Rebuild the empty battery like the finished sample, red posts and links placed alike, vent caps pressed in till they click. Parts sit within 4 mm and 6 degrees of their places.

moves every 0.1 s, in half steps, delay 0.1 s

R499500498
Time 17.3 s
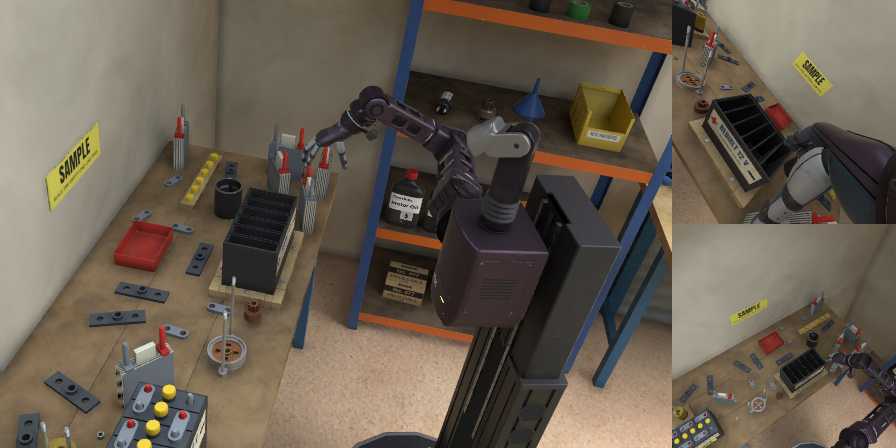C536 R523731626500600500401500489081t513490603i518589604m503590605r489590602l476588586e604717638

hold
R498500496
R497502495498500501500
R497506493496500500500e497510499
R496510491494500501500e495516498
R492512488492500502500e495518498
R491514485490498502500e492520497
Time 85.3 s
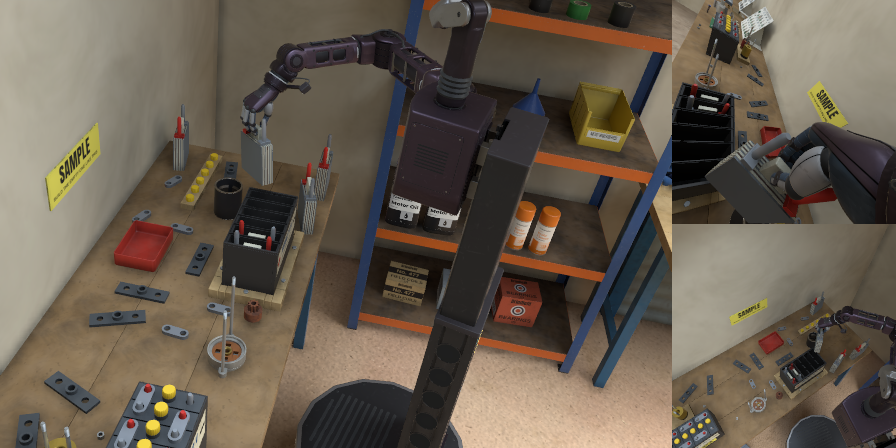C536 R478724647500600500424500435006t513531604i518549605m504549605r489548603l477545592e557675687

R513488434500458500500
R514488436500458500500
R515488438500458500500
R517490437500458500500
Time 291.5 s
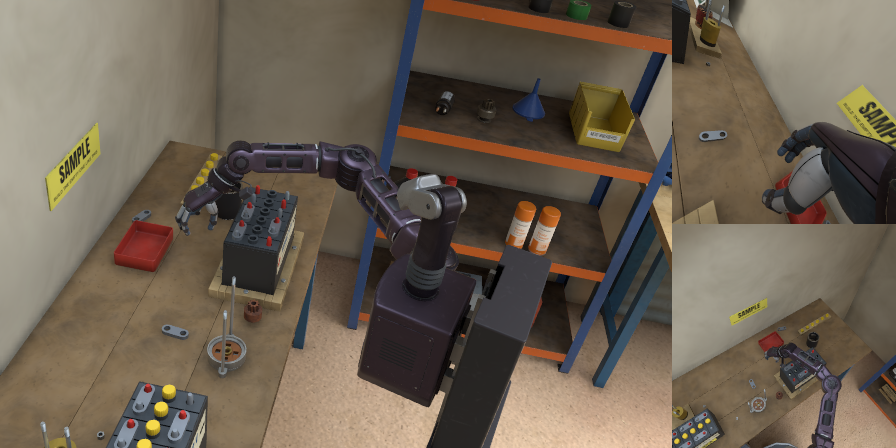C536 R450755576500600500409500459042t513512604i520566605m505567605r492534556l482533550e538710592

R474550397498462501500
R480558397498462501500
R487566402498462501500e459542469
R494574412500462500500e460540466
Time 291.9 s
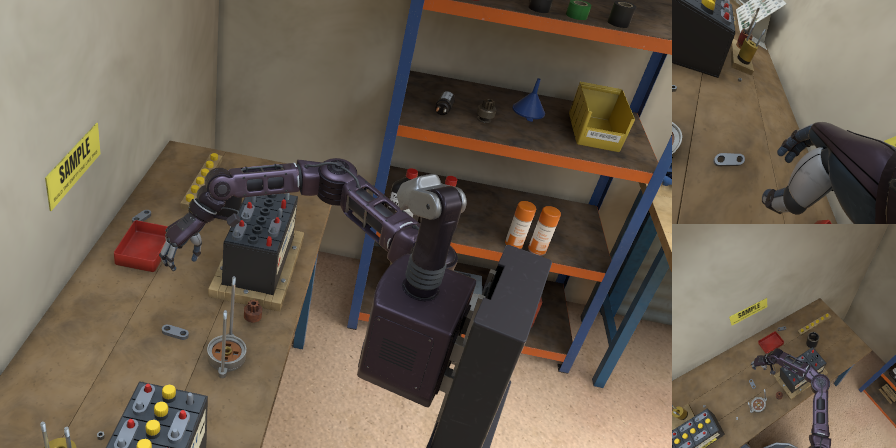C536 R445766556500600500422500438042t513512604i520566605m505567605r492534556l482533550e528717586

R498580426500464500500
R501584442500466500500
R502576462500472500500
R503564479501478502500
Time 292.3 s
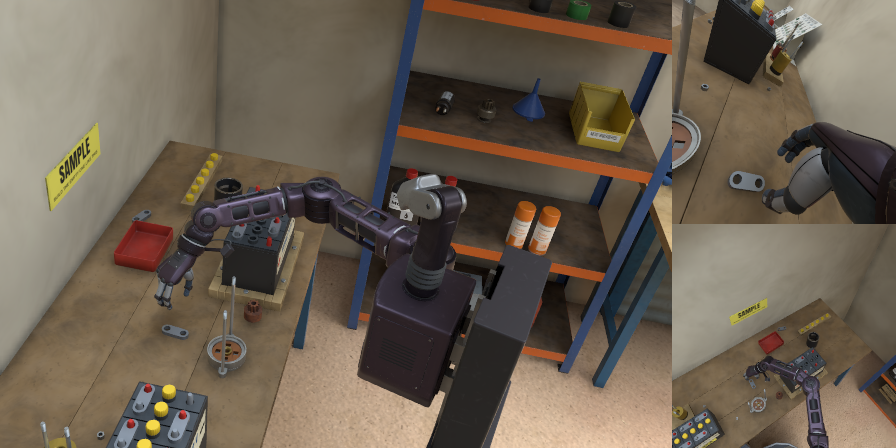C536 R445781543500600500439500421042t513512604i520566605m505567605r492534556l482533550e521726579

R502546490501486502500
R500528496
R501514497500498500500
R501506497
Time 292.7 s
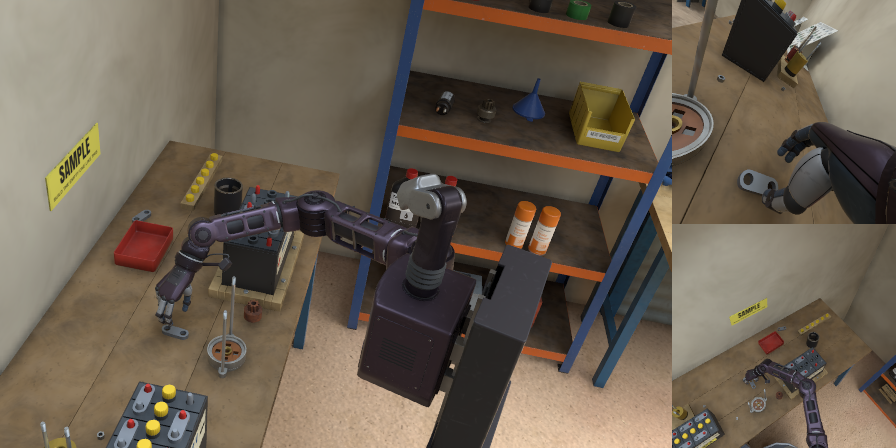C536 R445790541500600500446500416042t513512604i520566605m505567605r492534556l482533550e519733576

R502502499
hold
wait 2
R496516500
R492534502
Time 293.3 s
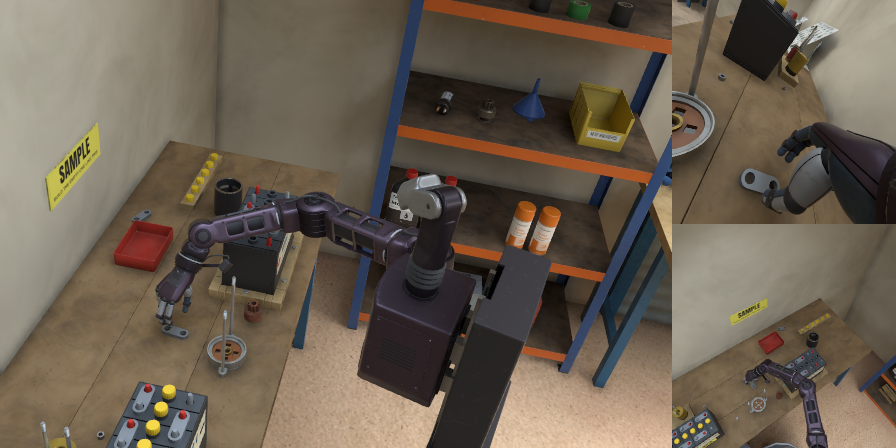C536 R445791541500600500446500416042t513512604i520566605m505567605r492534556l482533550e519734576

R494550501
R497548499
R502544499
R501534497
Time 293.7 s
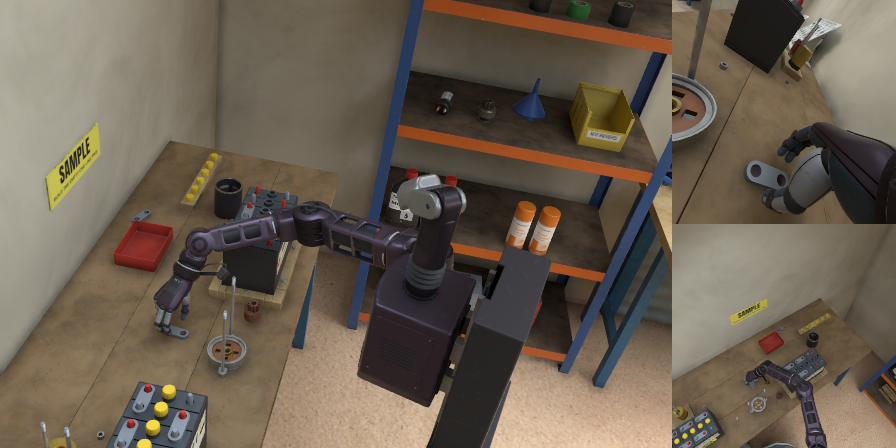C536 R444799542500600500446500416042t513512604i520566605m505567605r492534556l482533550e518739572

R501518497
hold
hold
hold
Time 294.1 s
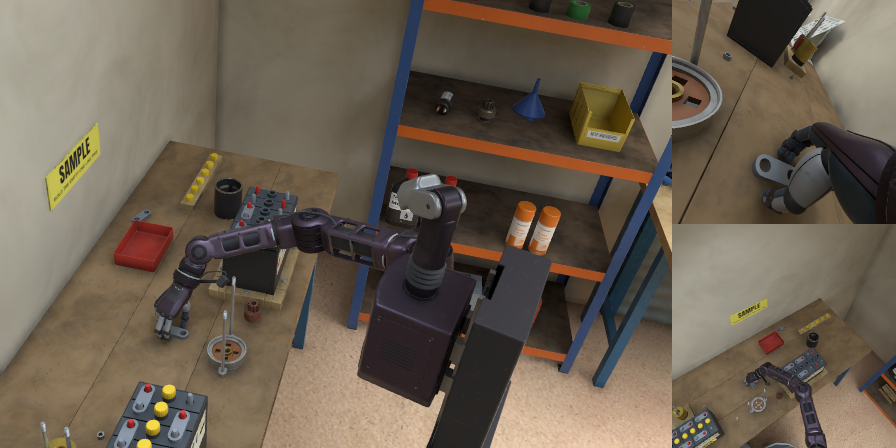C536 R444803542500600500446500416042t513512604i520566605m505567605r492534556l482533550e518742571

hold
Rt500512500i500488500m500489500
hold
Rt500512500i500488500m500488500
Rt500510500i500495500m500502500
Rt500498500i500495500
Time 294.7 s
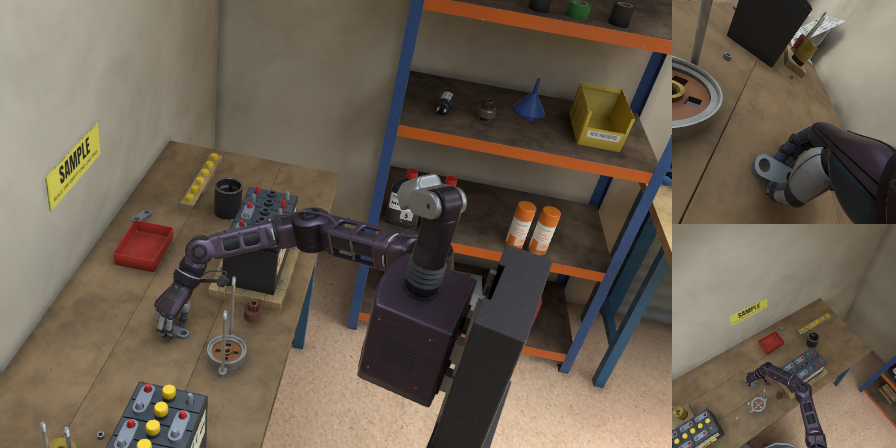C536 R444803542500600500446500416023t513520605i520555605m505558606r492534556l482533550e518742571

Rt501506498i499498499m500496498
Rt502516495i498492497m500488497r500500498l501501498
Rt503528489i497488495m499484494
R501496497t503529489i498486495m499486495r500500497
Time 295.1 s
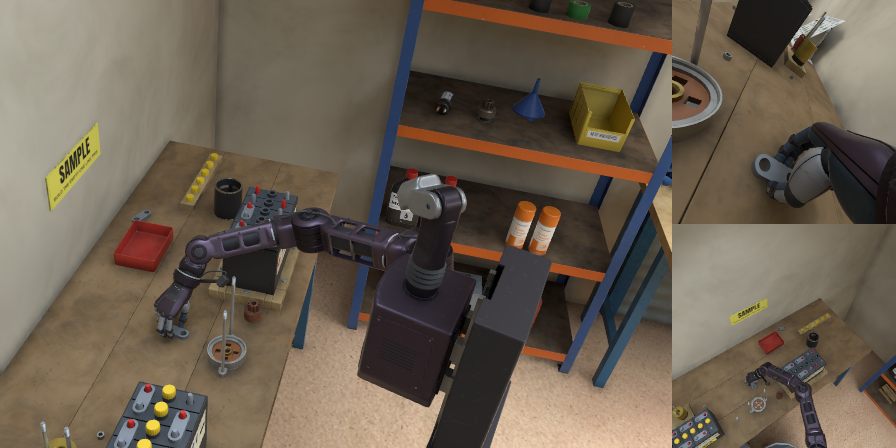C536 R444803542500600500446500416021t513521604i520554605m505556605r492534555l482533549e518742571

R501486497l500500498
R499470498r500500498e500474509
R501450497i498486495r500500498l500500498
R501428497500504500500r500500498l501501498
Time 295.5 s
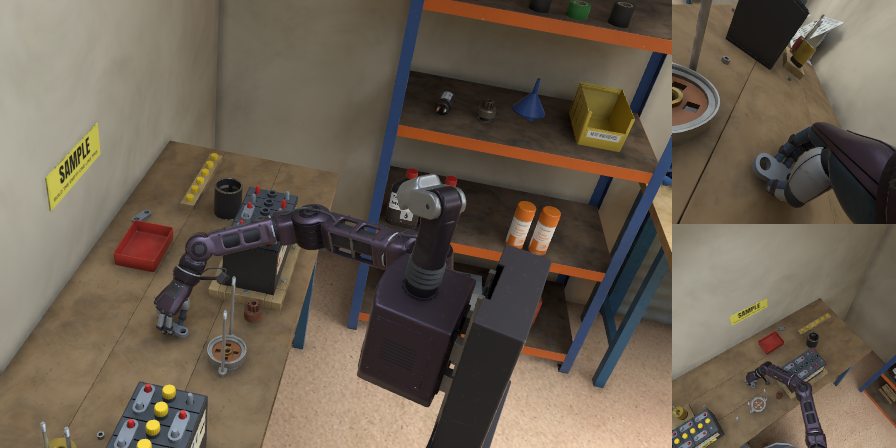C536 R444800542500600500446500416020t513522604i520554605m505556605r492534552l482533547e518740572

R501408497500508500500
R504394503500516500500r500500498l500500498
R507386506500526500500
R513386514500534500500
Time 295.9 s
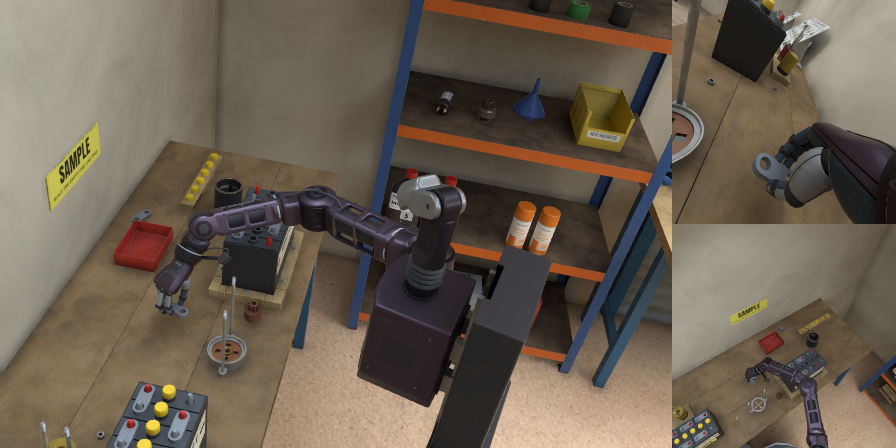C536 R444782542500600500440500420020t513522604i520554605m505556605r492534550l482534544e519730577

R520390524500536500500t502528489r500501498l500501499e539416537
R531398538499536498500e548418537
R541408554499538498500
R551424567499538498500
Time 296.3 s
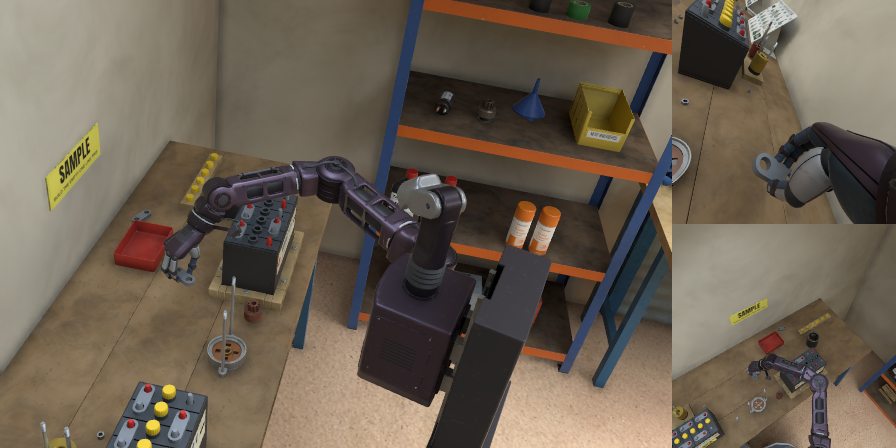C536 R448762548500600500422500437020t512522604i520554605m505556605r492534548l482535543e527714584

R558438577500536500500
R562454581502536499500e584466542
R564464585502536499500r500501499e586472537
R565472587500536500500
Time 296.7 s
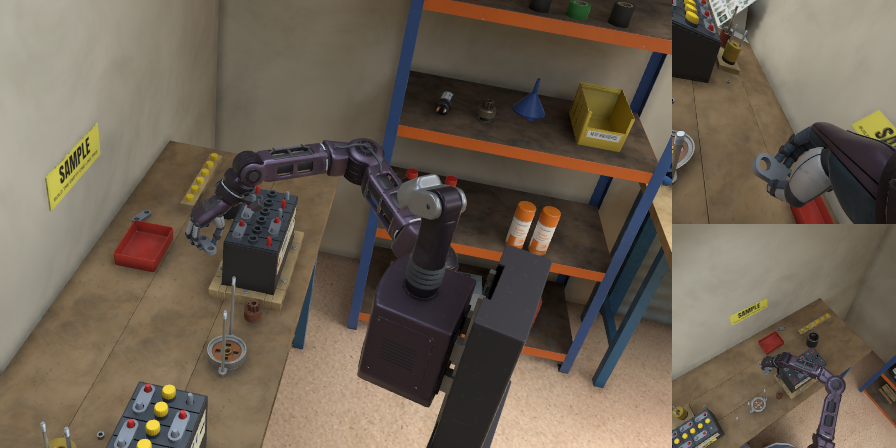C536 R460750564500600500409500459020t512522604i520554605m505556605r492535548l482535543e542706593

R568480588499536498500
R568484589499536498500
R568488589501536497500
R568492589502536499500e581508517
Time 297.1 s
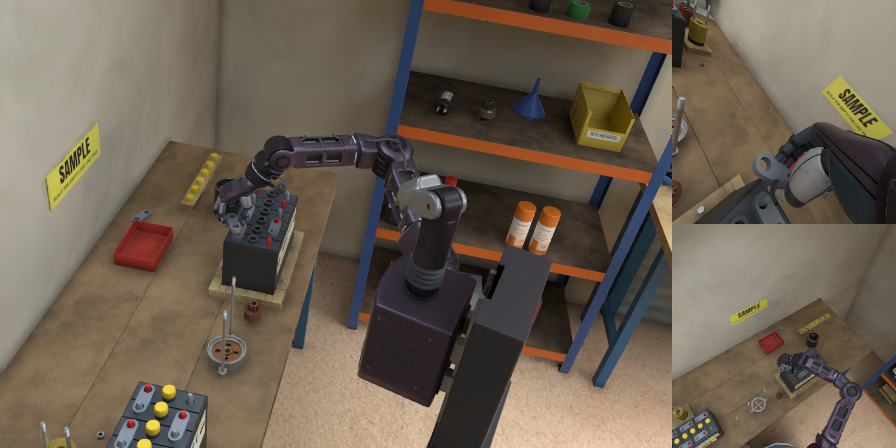C536 R473747582500600499402500482020t512522604i520554605m505556605r492535547l482535543e559704599

R568496589502538499500e577510513
R568500589500536500500e573516510
R567506590500536500500e570522507
R563510587502534499500
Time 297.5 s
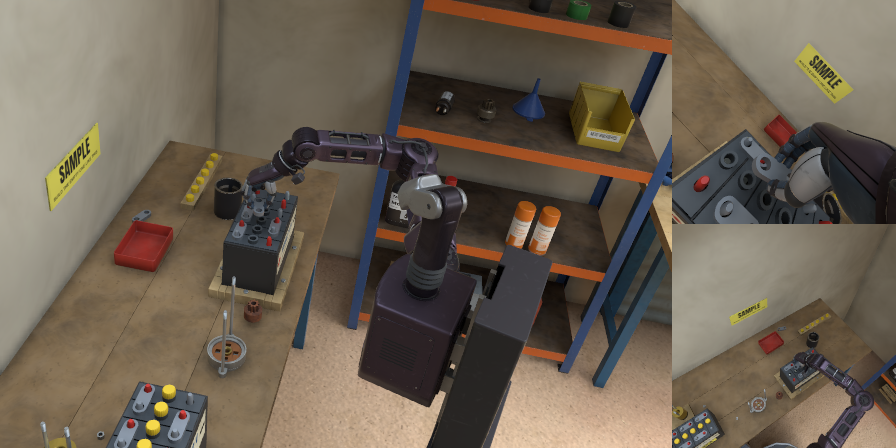C536 R486747600500600499400500507020t512522604i520554605m505556605r492535547l482535543e574707602

R558514577502532499500
R547514562502528499500
R535516546500522500500
R523518529499514498500
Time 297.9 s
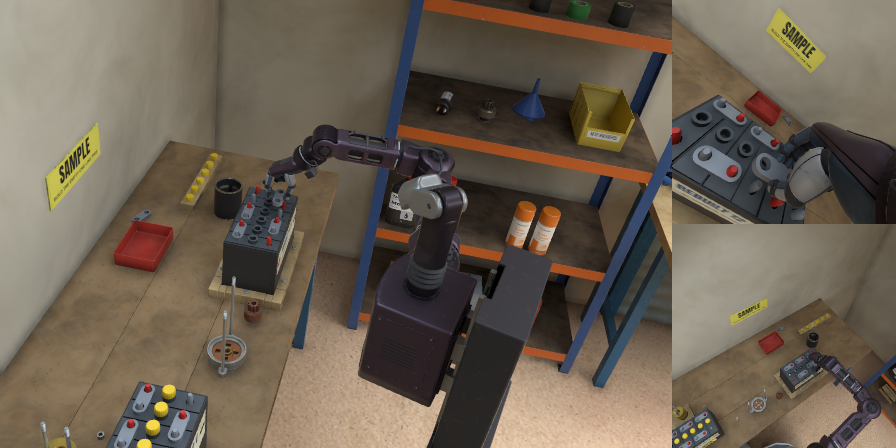C536 R496750614500600500404500528020t512522604i520554605m505556605r492535547l482535543e585711603

R510516513
R503510501502502499500
R500506496
R500502496
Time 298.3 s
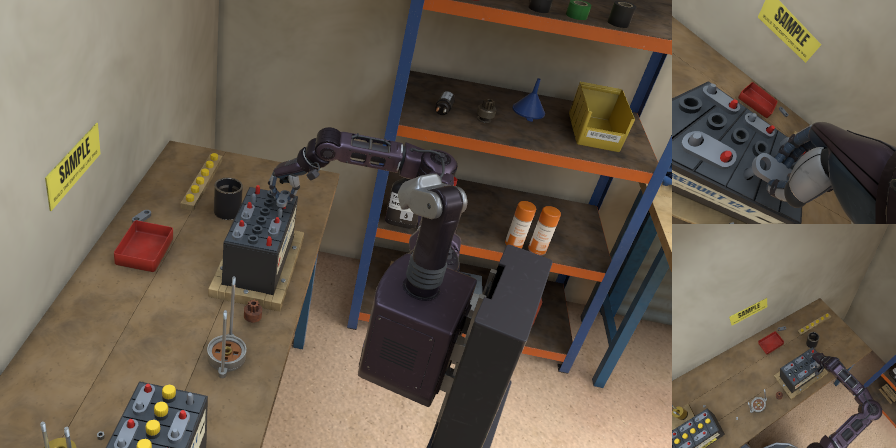C536 R498753617500600500405500532020t512522604i520554605m505556605r492535547l482535543e587713603

hold
hold
R499506498500496500500
R497516499502494499500
R497522499
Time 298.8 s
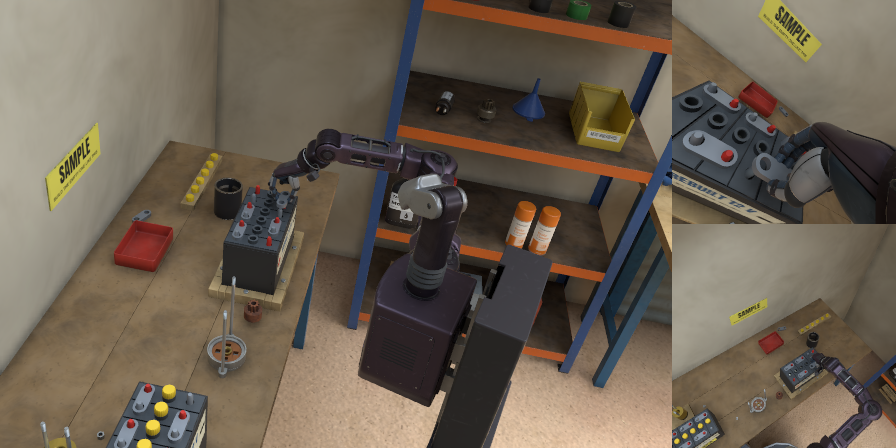C536 R498753617500600500405500531020t512522604i520554605m505556605r492535547l482535543e587714603

R499522498
R501524497501498502500
R501524497t501527489m500486494r499501500
R501522497
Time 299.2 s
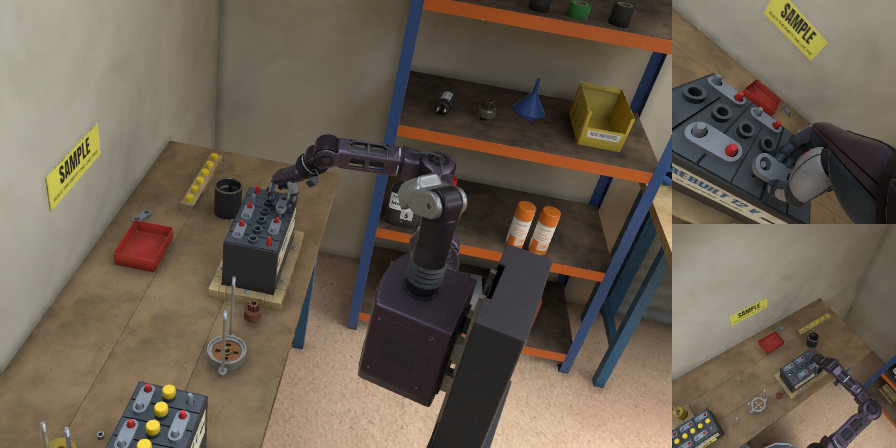C536 R498758618500600501404500529020t512522604i520554605m505556605r492535547l482535543e587715603

R501516497
R501510497
hold
hold
